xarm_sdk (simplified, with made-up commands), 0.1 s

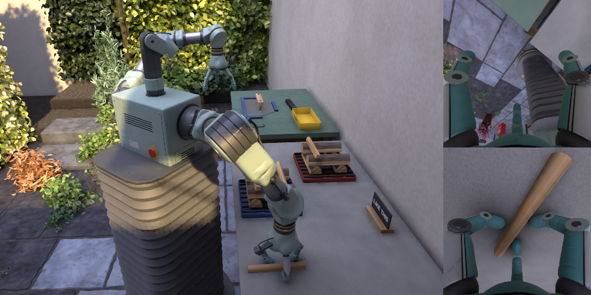R -36 -552 849, 0 -1 -100, 76 65 0, 46, tips 0 -31 133, 27 15 132, -27 15 132. L 522 131 1152, 0 0 -100, 26 -97 0, 142, tips 0 82 147, 71 -41 147, -71 -41 147. Base. Camera -686 -880 1624, 68 57 -46, 63 -78 -4
right.set_servo_cartesian([-36.1, -552.0, 849.4, -179.8, 0.2, 130.9])
right.set_gripper_position(278)
right.move_thumb(0.0, -31.2, 132.7)
right.move_index(27.4, 15.3, 132.2)
right.move_middle(-27.1, 15.3, 132.3)
left.set_servo_cartesian([522.1, 131.2, 1152.0, -179.8, 0.1, 14.9])
left.set_gripper_position(850)
left.move_thumb(0.0, 82.0, 146.6)
left.move_index(71.1, -41.0, 146.5)
left.move_middle(-71.1, -41.0, 146.5)
base.move(0.0, 0.0, 0.0)

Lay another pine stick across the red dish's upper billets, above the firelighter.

right.set_servo_cartesian([-36.5, -552.2, 845.4, -179.7, 0.2, 130.8])
right.set_gripper_position(174)
right.move_thumb(0.0, -20.2, 132.7)
right.move_index(17.4, 10.3, 132.2)
right.move_middle(-17.1, 9.3, 132.3)
left.set_servo_cartesian([522.1, 132.1, 1151.9, -179.9, 0.1, 14.9])
base.move(-0.1, 0.0, 0.0)
